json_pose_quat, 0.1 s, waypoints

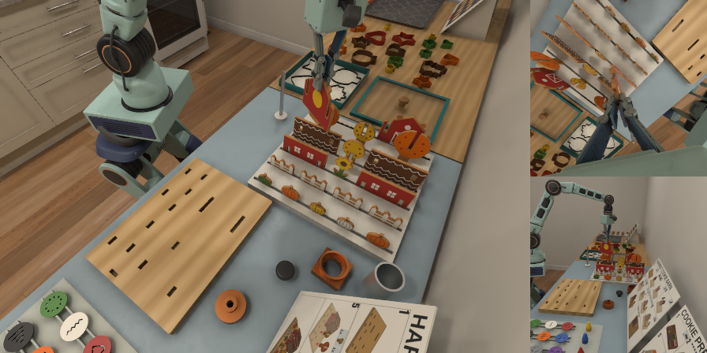R 532 -39 261, 1 1 -100, -82 -57 -1, 6. Base. Camera 518 -594 609, -13 60 -79, 98 21 0
{"arm": {"position": [0.532, -0.039, 0.261], "rotation": [0.005, -0.885, 0.465, -0.001], "gripper": 0.006}, "base": [0.000, 0.000, 0.000]}

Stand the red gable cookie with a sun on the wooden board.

{"arm": {"position": [0.494, -0.098, 0.241], "rotation": [0.002, -0.829, 0.560, 0.001], "gripper": 0.004}}
